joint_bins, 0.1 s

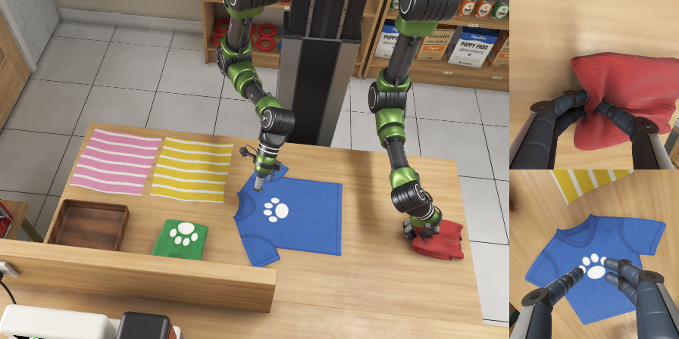R joints -26 -25 132 -28 -78 -135, 336 -151 132, 0 0 -100, -94 34 0, 29, tips 0 -24 146, 12 22 147, -12 22 147. L joints 7 -7 96 -46 -81 -97, 419 357 18, 1 12 -99, 7 99 12, 5, tips 0 10 141, 12 -13 144, -12 -11 144. Torso joints 688. Base. Camera 1111 -173 1356, -56 -1 -83, -7 100 4

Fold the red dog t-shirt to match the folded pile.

128 128 128 128 128 128 58 128 128 128 128 128 128 128 128 128 129 128 128 128 129 127 0 128 128 128 128 128 128 128 129 128 128 128 128 128
